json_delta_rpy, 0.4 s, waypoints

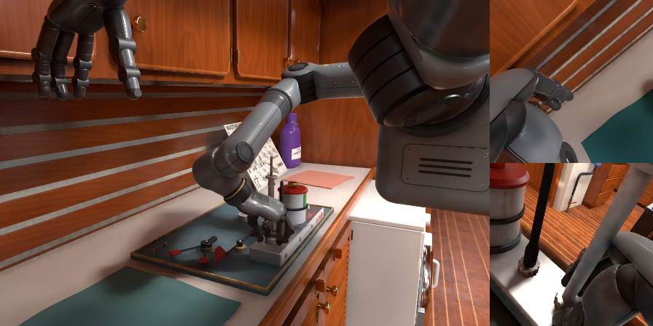R 379 -54 66, 9 -30 -95, -91 -41 5, 27, tips 17 25 124, 25 69 125, 6 69 124, -13 40 66. L 429 335 398, 1 0 -100, -100 0 -1, 96, tips 17 13 122, 29 -106 123, 6 -107 125, -18 -107 121. Base. Camera 48 630 390, 49 -85 -20, -87 -50 -1

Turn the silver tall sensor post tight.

{"right": {"position": {"x": -1.4, "y": 0.0, "z": -0.6}, "rotation": {"roll": -0.4, "pitch": -0.1, "yaw": 28.2}, "grip": 0.04, "thumb": {"thumb_x": 2.0, "thumb_y": 23.1, "thumb_z": -7.2}, "index": {"index_x": -1.0, "index_y": -12.2, "index_z": -3.8}, "middle": {"middle_x": 0.0, "middle_y": -10.9, "middle_z": -4.2}, "ring": {"ring_x": 0.0, "ring_y": 0.0, "ring_z": -3.0}}, "left": {"position": {"x": -0.3, "y": -0.3, "z": -0.8}}, "base": {"forward": 0.1, "left": 0.0, "turn_left": 0.0}}
